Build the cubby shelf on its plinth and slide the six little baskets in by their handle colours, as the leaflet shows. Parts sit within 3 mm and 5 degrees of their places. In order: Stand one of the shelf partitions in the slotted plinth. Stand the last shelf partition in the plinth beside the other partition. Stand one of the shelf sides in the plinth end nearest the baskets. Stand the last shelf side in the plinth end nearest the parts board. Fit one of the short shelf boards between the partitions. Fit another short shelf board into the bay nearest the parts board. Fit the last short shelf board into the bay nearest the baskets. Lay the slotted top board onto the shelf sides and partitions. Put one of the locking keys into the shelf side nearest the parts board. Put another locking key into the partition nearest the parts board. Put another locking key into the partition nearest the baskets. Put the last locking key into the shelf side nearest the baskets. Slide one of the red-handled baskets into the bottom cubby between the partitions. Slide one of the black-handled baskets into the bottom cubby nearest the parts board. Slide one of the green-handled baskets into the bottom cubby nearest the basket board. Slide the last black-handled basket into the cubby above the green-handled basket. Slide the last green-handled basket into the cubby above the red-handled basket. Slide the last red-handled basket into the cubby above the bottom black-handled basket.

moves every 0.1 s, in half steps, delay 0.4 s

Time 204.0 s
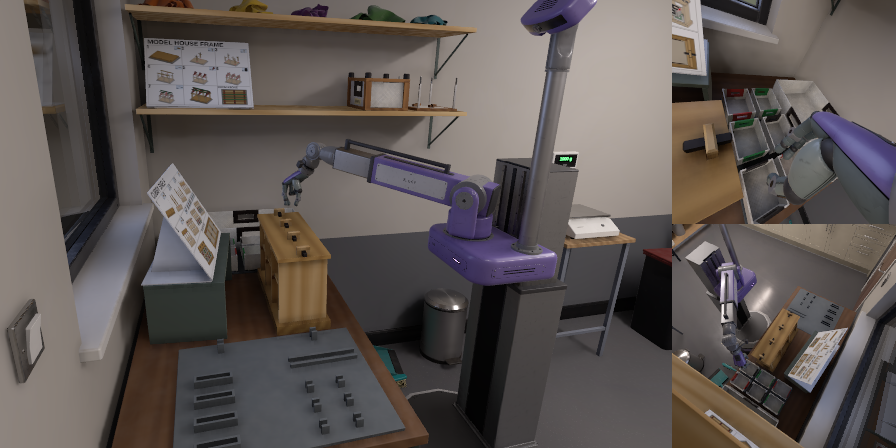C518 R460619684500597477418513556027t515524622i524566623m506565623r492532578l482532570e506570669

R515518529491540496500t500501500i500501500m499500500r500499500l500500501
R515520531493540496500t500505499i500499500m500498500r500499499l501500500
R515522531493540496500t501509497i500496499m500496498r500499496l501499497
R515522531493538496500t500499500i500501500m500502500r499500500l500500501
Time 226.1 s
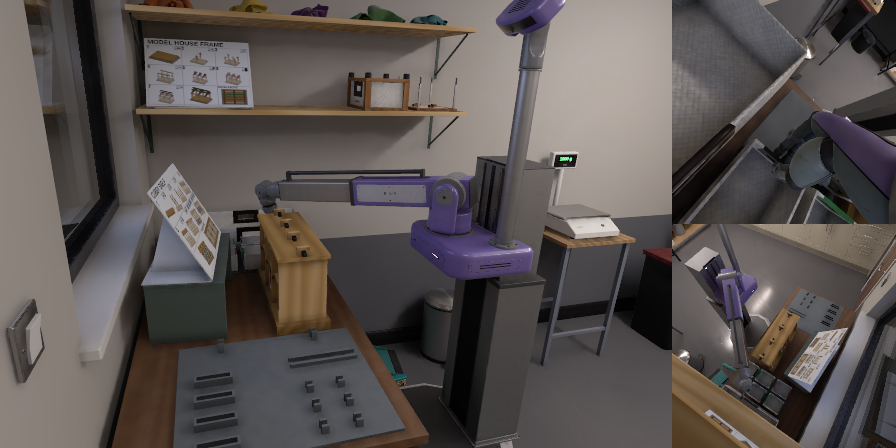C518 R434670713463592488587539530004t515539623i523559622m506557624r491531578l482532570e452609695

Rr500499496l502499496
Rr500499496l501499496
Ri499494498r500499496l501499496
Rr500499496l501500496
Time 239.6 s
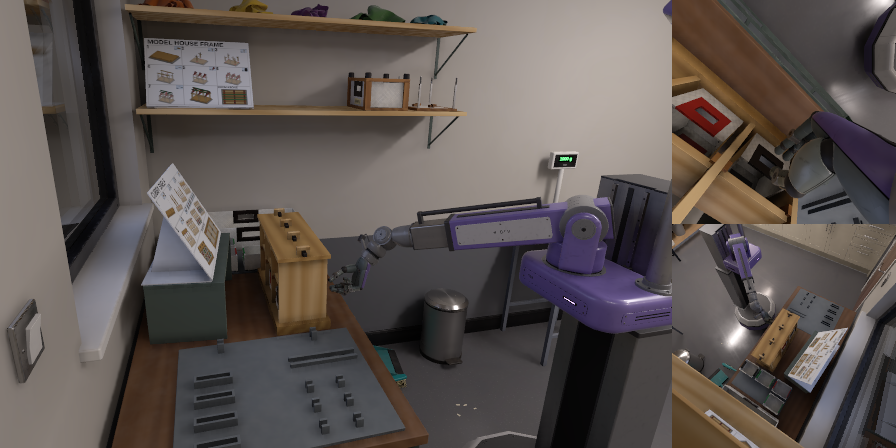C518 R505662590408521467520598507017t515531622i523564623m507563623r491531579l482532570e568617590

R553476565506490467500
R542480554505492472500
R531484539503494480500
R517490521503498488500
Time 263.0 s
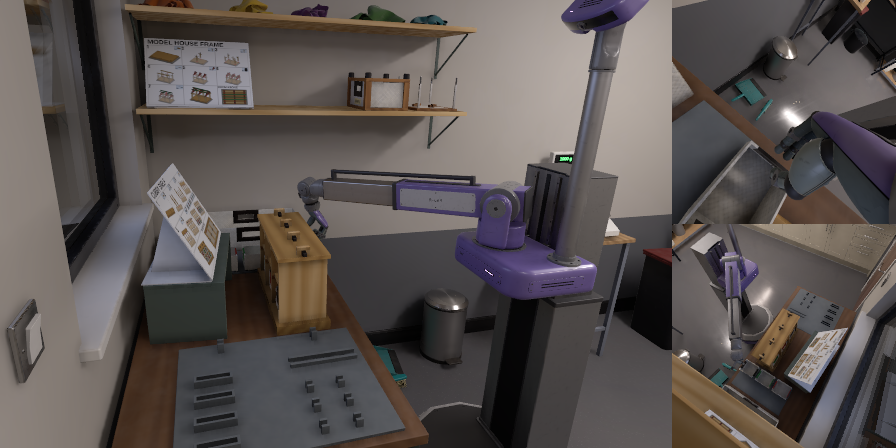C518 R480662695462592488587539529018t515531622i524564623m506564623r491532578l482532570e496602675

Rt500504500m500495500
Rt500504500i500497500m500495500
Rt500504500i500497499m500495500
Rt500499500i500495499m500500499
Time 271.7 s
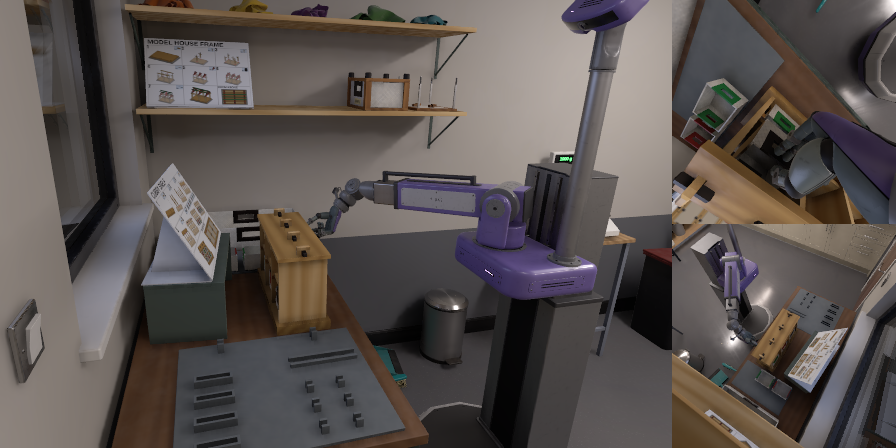C518 R479635651406514468513599504014t515533622i523562623m507562623r491532578l482532570e542596647

R490500498498500510500
R491500496498500508500
R493502496496500507500
R495500497
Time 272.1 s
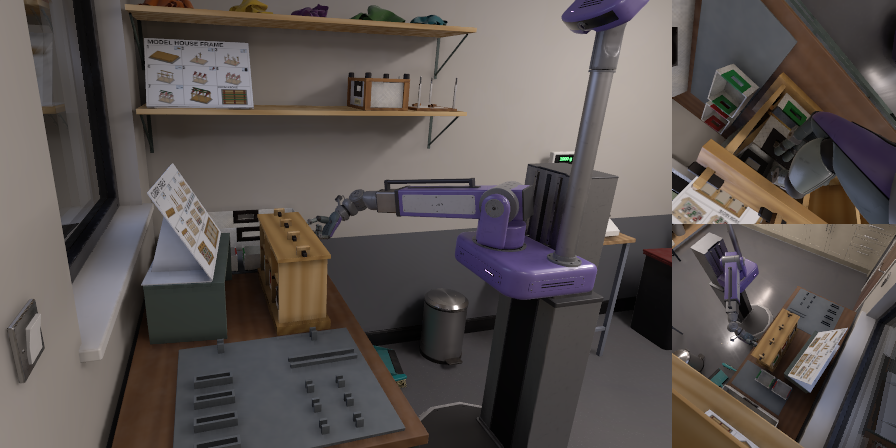C518 R476635651406494467494600498014t515533622i523562623m506562623r491532578l482532570e546605649

R498498500500500502500
hold
hold
R525498506
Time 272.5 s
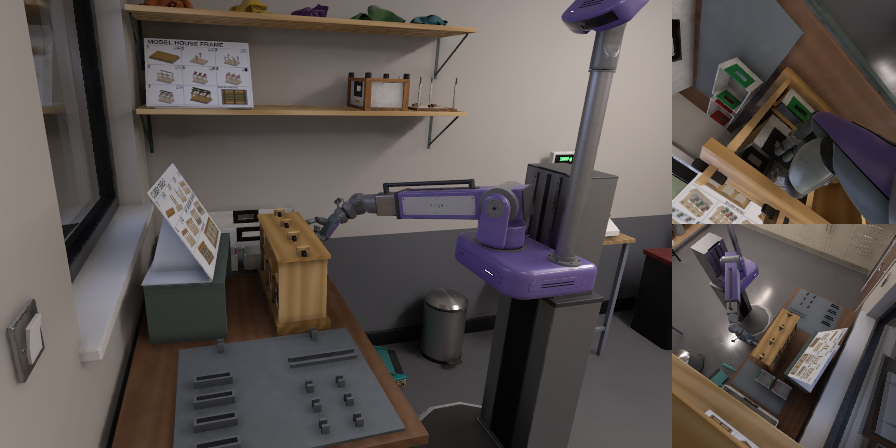C518 R475635650406488468489599496014t515533622i523562623m506562623r491532578l482532570e545608649

R550500513500500498500t500498500i500502500m500502500
R561504520502496492500
R554510522502494486500
R533518523502490476500
R517526523504486470500
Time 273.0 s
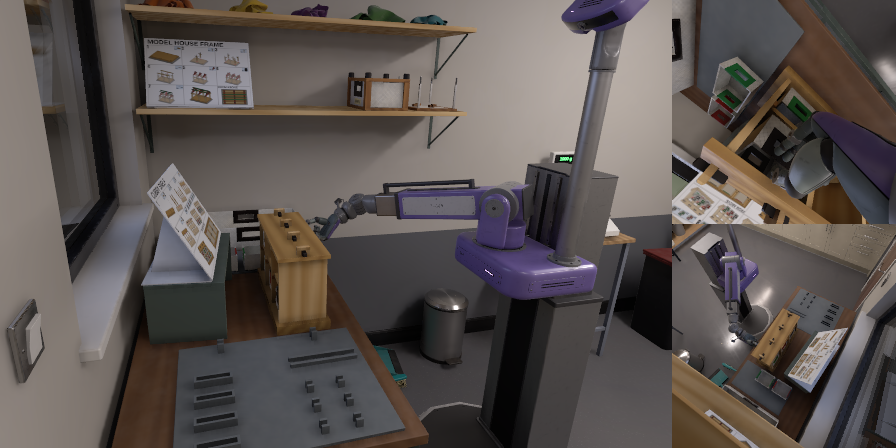C518 R476635651406488468488599496014t515533622i523562623m506562623r491532578l482532570e547609649

R505530522505486466500
R500530523505486466500
R499528520505486464500
R498528522505486464500
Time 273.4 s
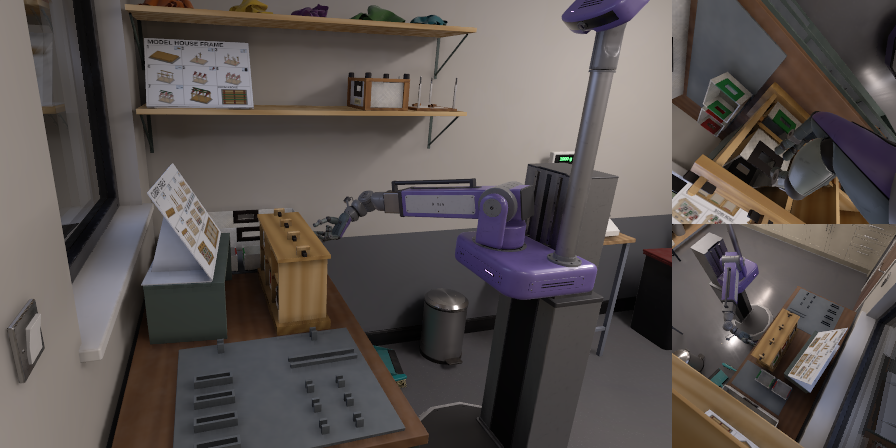C518 R486638655407497464498600497017t514531622i523564623m507564623r491532578l482532570e553607653

R497526520505486466500
R495524519504488468500
R496520516505490472500
R499514510504492478500
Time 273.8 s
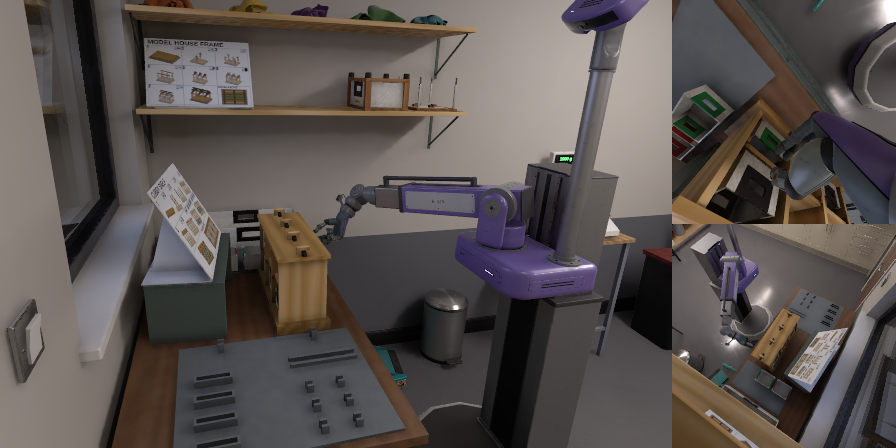C518 R487645659413520455522598501018t514531622i523564623m507564623r491532578l482532570e545604661

R501508504
hold
hold
R500498500
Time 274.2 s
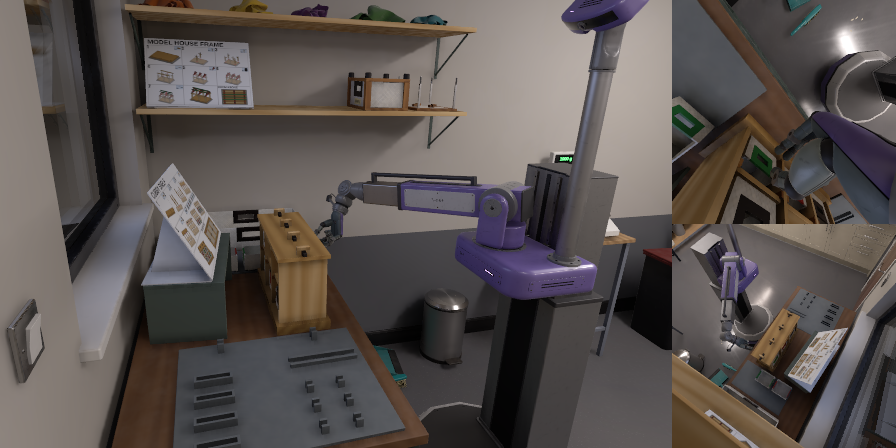C518 R487651663424540449542590507018t514531622i523564623m507564623r491532578l482532570e534602667

hold
B501497500
B506489500
B512476500
B518464500
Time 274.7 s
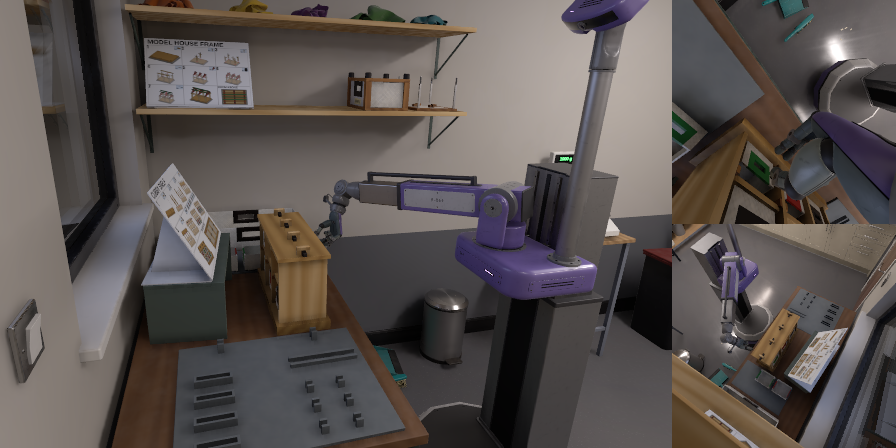C518 R487652664427544448547588509018t514531622i523564623m507564623r491532578l482532570e531602668

B522454500
B525448500
B528444500
B528445500
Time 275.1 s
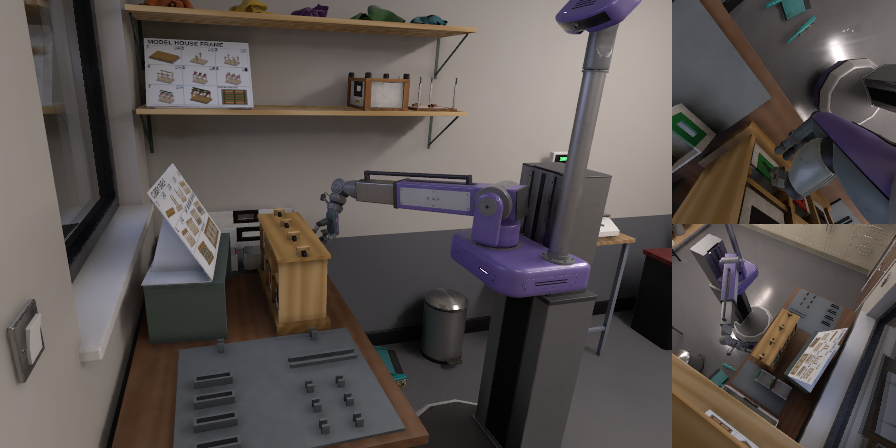C518 R482652669427544448547588509018t514531622i523564623m507564623r491532578l482532570e528602672

B526447500
B523453500
B519461500
B514472500
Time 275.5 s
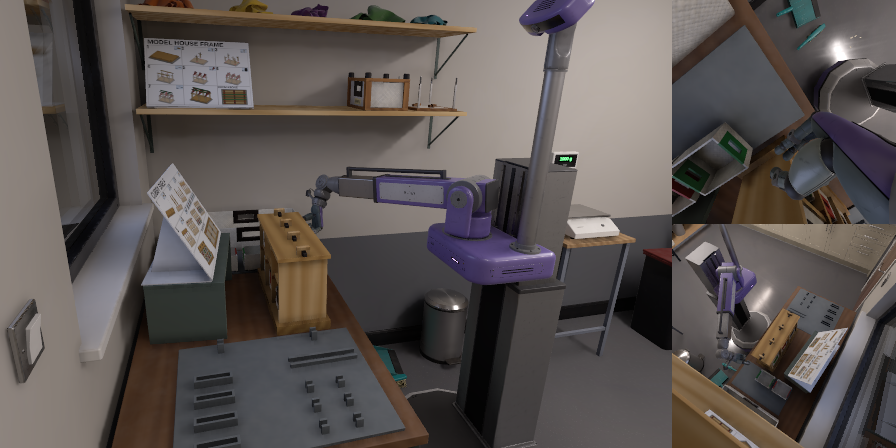C518 R466652688427544448547588509018t514531622i523564623m507564623r491532578l482532570e512602689

B507485500
hold
hold
hold
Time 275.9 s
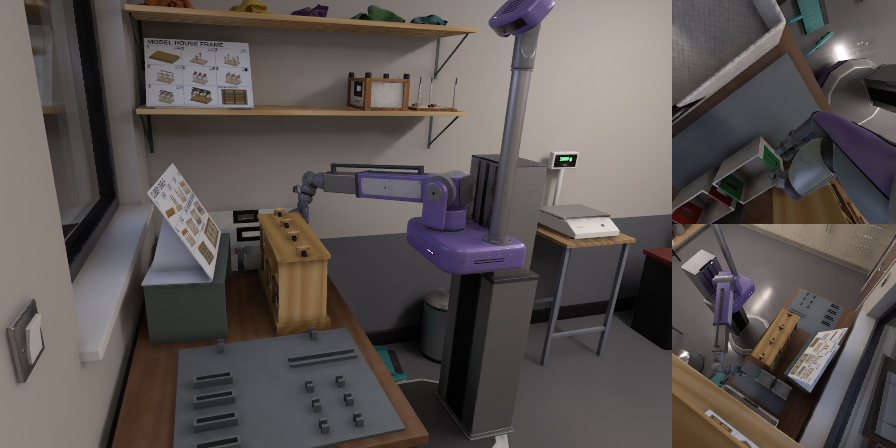C518 R451652704427544448547588509018t514531622i523564623m507564623r491532578l482532570e497602706

hold
R496500491504500491500
R492500475511502482500
R487500464517502475500
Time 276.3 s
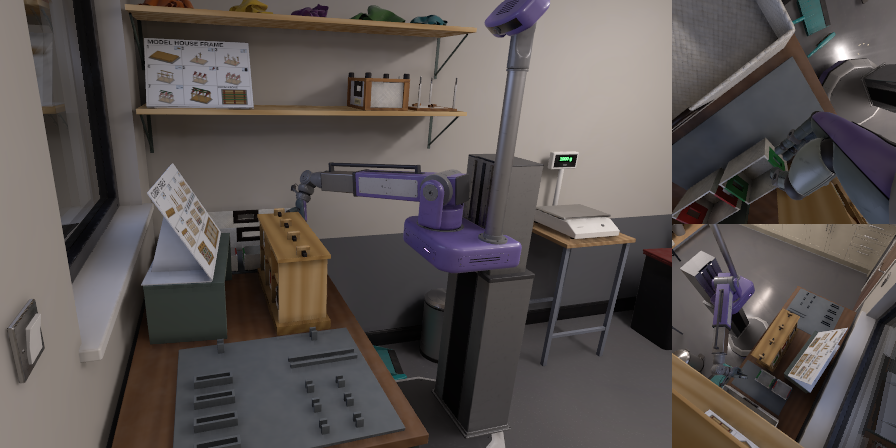C518 R450652705427544448547588509018t514531622i523564623m507564623r491532578l482532570e494602709

R486502459518502470500
R484506457521502466500
R482508456521504466500
R480508456521504468500
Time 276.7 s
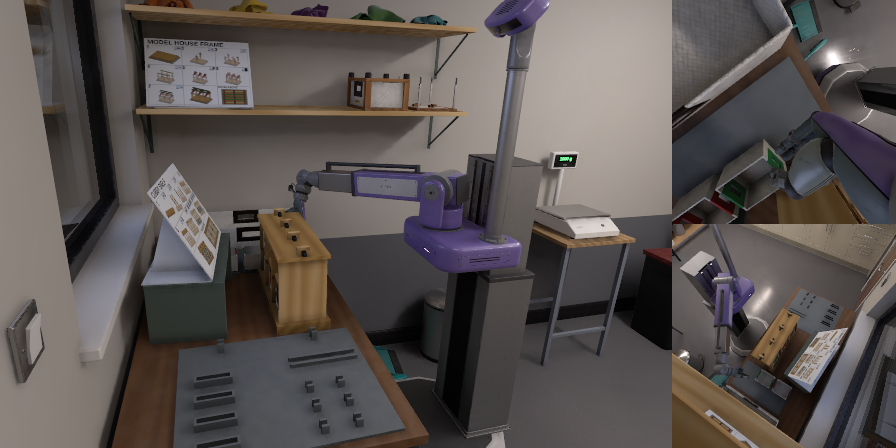C518 R449653702430552451554584512018t514531622i523564623m507564623r491532578l482532570e491600706

R480508456521504468500
R482512456521504468500
R484514459521504468500
R485518469515502475500
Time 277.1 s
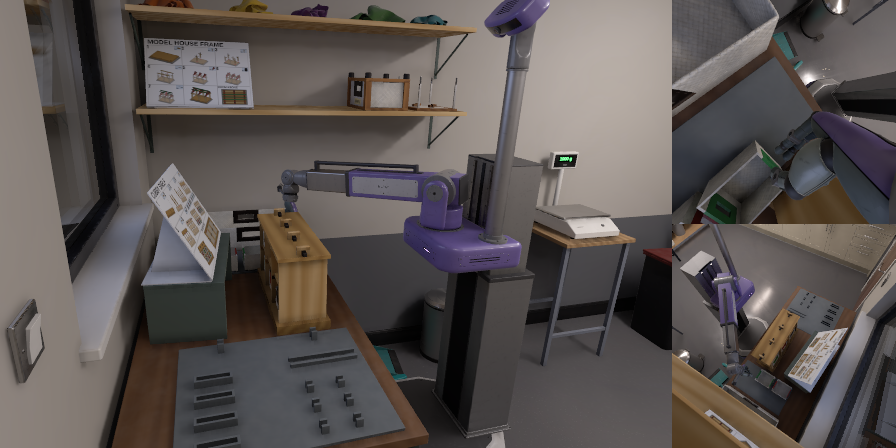C518 R446655694444573461571566522018t514531622i523564623m507564623r491532578l482532570e479597693

R491520479511502482500
R496514491
R501504496503500497500
hold
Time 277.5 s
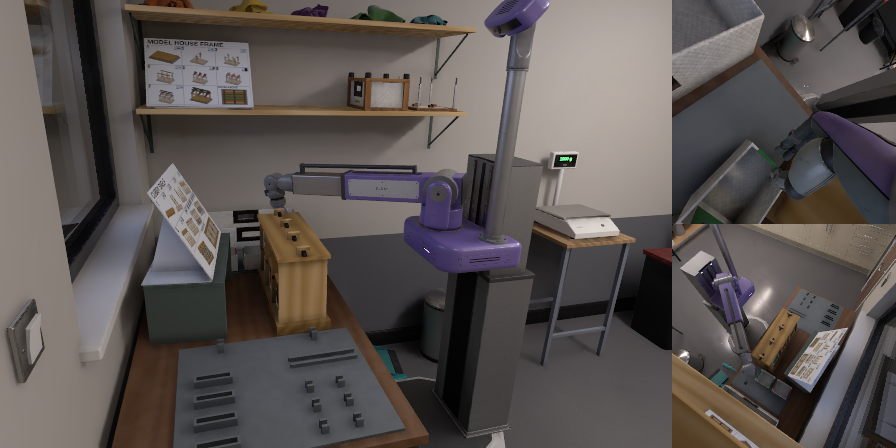C518 R443658686461588475584546528018t514531622i523564623m507564623r491532578l482532570e465598679

hold
hold
R500520500
R500540500498500500500t501502501i500497500m500498500
